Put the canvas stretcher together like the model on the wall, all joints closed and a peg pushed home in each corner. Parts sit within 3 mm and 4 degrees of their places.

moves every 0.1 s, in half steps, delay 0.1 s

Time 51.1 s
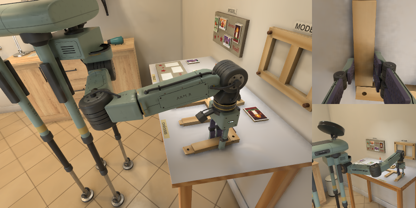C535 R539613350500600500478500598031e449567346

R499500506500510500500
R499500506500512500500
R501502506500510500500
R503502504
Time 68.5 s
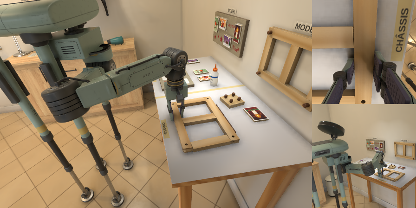C535 R506613391499600500401499488032e429555344

hold
R503500504
hold
hold
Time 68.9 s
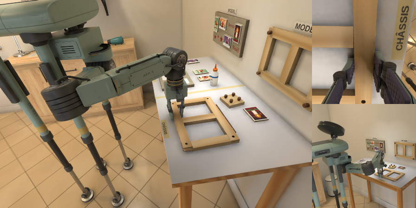C535 R506613391499600500401499488032e430555344

hold
R502500500502498498510
hold
R502500500500498500500
hold
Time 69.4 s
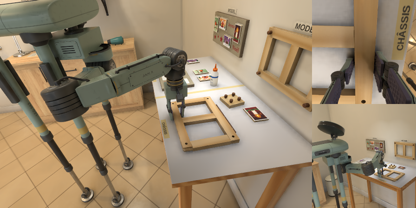C535 R507613391500600500401500488042e429555344

hold
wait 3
R500492502
R500482502
R504468501
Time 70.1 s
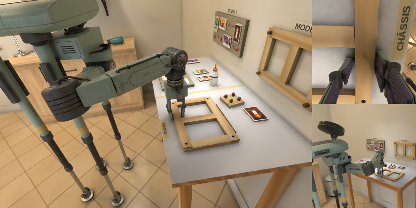C535 R507611392500600500401500488042e430554344

R515460504
R538460513e542474511
R561466522500500500488e565472516
R581478531e586480521
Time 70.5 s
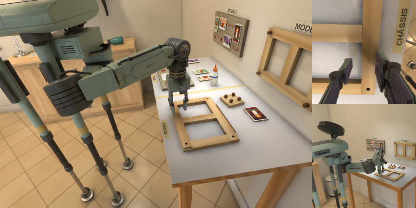C535 R512604394500600500401500488042e438549346

R598486537e603486529
R606492538e606490536
R610492540e603494543
R610492540e602496551
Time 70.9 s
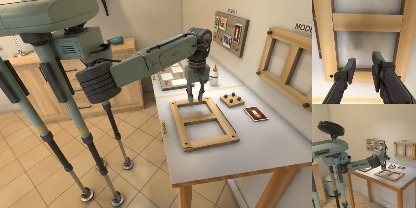C535 R534600401499600500401499488030e462547354

R608494540e594500554
R604498538e588506557
R591504532e574508555
R572510525
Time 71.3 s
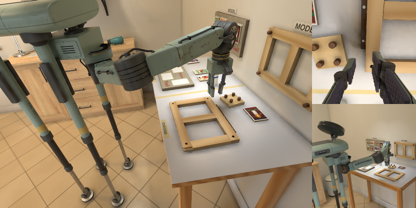C535 R557599410499600500401499487030e481548367

R545516516
R523518507
R508516501
R502510500
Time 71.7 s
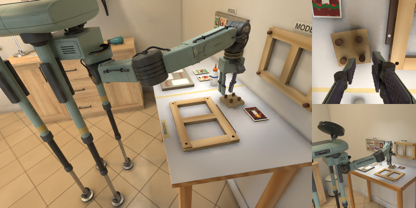C535 R566602413500600500401500488030e486550371

hold
hold
hold
R500504500
R502510500
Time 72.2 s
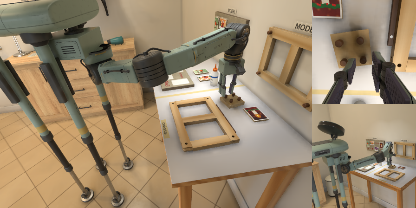C535 R566603413500600500401500487030e486551370

R502516500
R502520502
R502516502
R500510500
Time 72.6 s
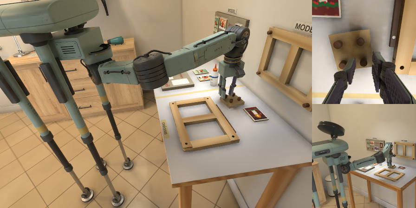C535 R566607413500600500401500488030e487553370

hold
hold
R500500500500500500470
hold
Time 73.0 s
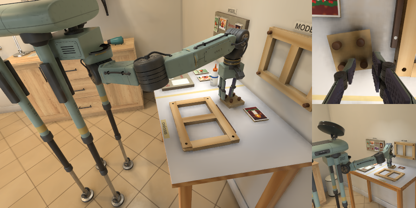C535 R566608413500600500401500488028e487553370

hold
hold
hold
hold
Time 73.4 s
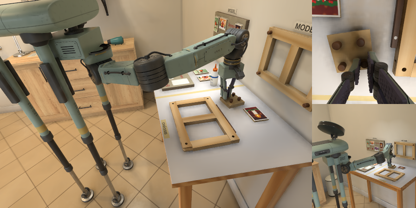C535 R566608413500600500401500488012e487553370

hold
hold
hold
hold
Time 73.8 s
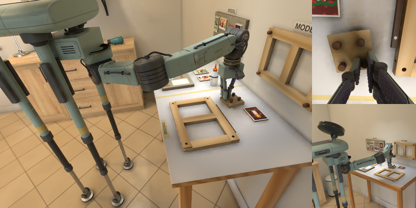C535 R566608413500600500401500488011e487553370

R500490500e498488502
R498478500
R492464501
R480458501
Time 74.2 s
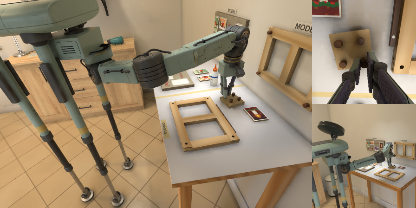C535 R565603413500600500401500488011e486550370

R454462504
R432474505e453476468
R424492506e449482465
R430508505e457496467
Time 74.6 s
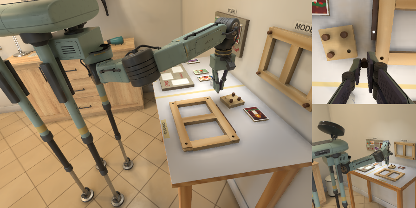C535 R552598414501600500401501488011e477546364

R456514504e473506477
R478514503e489502491
R492508501e496502497
hold
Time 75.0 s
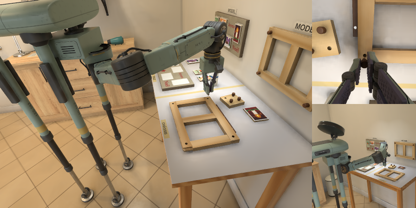C535 R546600415500600500401500488011e473546361

hold
hold
R500506500
R500512500
R500518500
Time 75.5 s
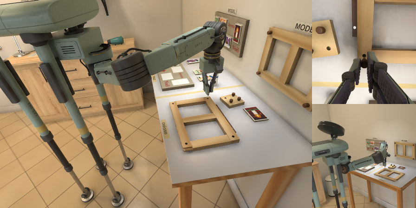C535 R546601415500600500401500488011e474547361

R500522502
R500524502
R500522502
R500522502
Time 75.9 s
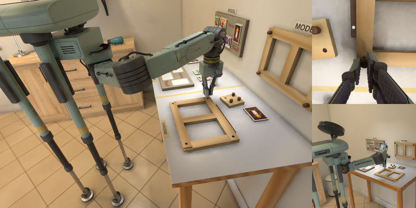C535 R546606415500600500401500488011e474550361

R498526500e500506498
R500528500
R500526500
R500528500
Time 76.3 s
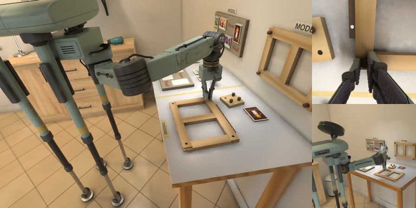C535 R546609415501600500401500487011e474551360

R500532500
hold
hold
R500520500
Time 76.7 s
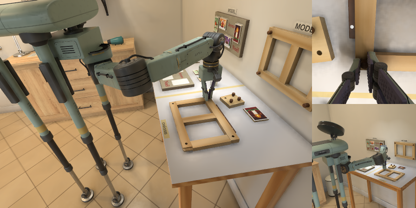C535 R546609415500600500401500488011e474551360

R500512500
R500504500
R500496500
hold
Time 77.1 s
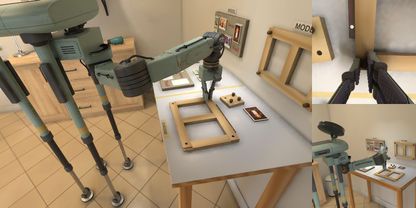C535 R546609415500600500401500487011e474551360

R500496500
hold
hold
R500500500500500500510
R500502500
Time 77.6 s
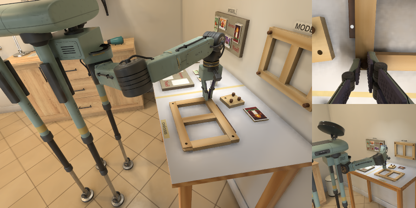C535 R546609415500600500401500488011e474551360

R500504500
R500504500500500500506
hold
hold
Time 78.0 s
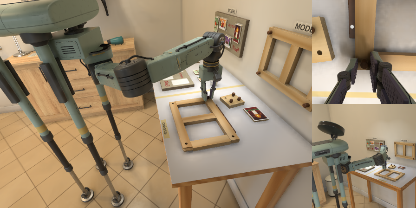C535 R546609415500600500401500487025e474551360

hold
R500494500
R502484500
R508468497e499480506
R515460490e503476510
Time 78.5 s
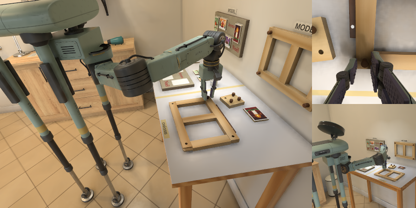C535 R546607415500600500401500487025e474549361

R536460479e512484515
R558470468500500500506e525494521
R575486460e534504526
R581500457e540510529
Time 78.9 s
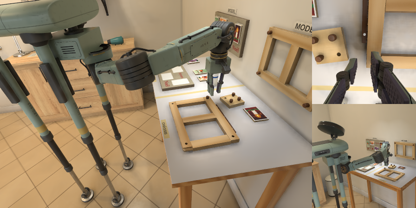C535 R558599409500600500401500488030e479547365

R566512463
R547518474
R524520487
R508516497
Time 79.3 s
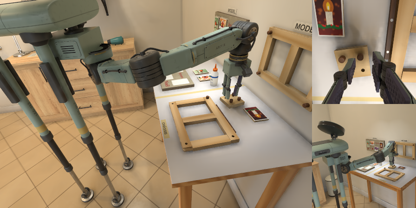C535 R568601403499600500401499488031e485551369

R502510500
hold
hold
hold
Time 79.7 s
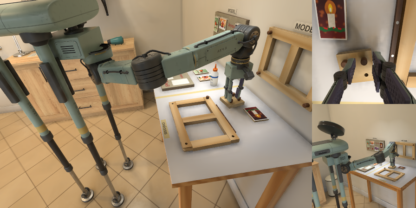C535 R569603403500600500401500488031e485552369

R500502502
R499508504
R499516504
R500520502
R500518502
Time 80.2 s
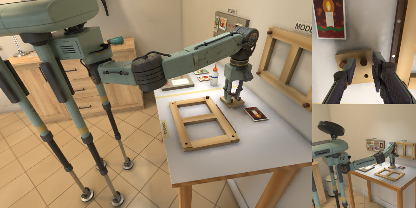C535 R569606403500600500401500488031e486553369

R500512502
R500506500
hold
R500500500500500500470
